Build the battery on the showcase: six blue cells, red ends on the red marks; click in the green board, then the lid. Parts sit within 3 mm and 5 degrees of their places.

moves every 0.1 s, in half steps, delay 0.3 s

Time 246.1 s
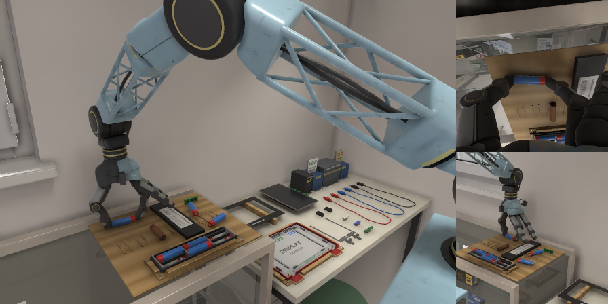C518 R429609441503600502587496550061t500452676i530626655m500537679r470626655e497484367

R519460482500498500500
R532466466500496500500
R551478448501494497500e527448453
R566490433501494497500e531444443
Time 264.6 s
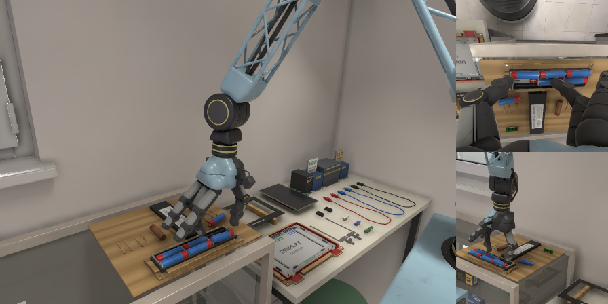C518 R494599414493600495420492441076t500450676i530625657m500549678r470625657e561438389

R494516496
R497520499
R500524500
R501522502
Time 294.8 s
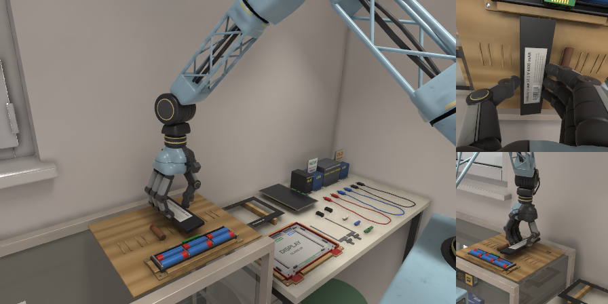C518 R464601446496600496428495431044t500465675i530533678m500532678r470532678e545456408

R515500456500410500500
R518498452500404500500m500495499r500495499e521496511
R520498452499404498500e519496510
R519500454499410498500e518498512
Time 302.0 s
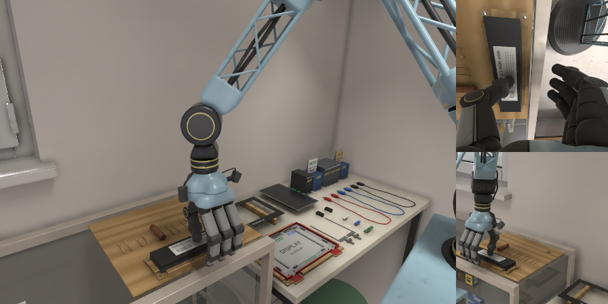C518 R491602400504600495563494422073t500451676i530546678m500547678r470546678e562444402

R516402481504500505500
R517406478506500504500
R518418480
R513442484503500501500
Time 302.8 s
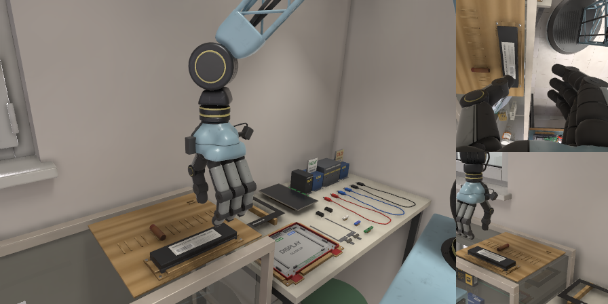C518 R495573395500600500563500422072t500451676i530546678m500547678r470546678e581428378

hold
hold
hold
hold
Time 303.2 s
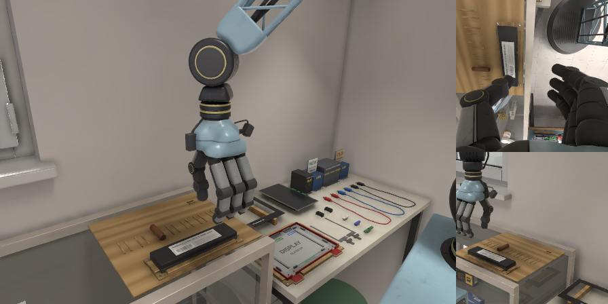C518 R495573395500600500563500422072t500451676i530546678m500547678r470546678e581428378

hold
hold
hold
hold
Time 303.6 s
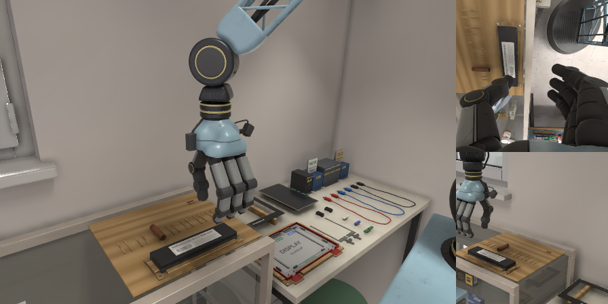C518 R495573395500600500563500422072t500451676i530546678m500547678r470546678e581428378

hold
hold
hold
hold
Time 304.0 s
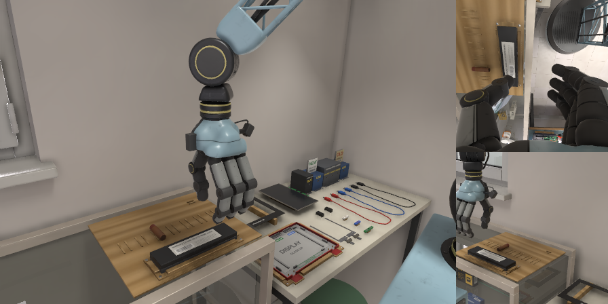C518 R495573395500600500563500422072t500451676i530546678m500547678r470546678e581428378

done
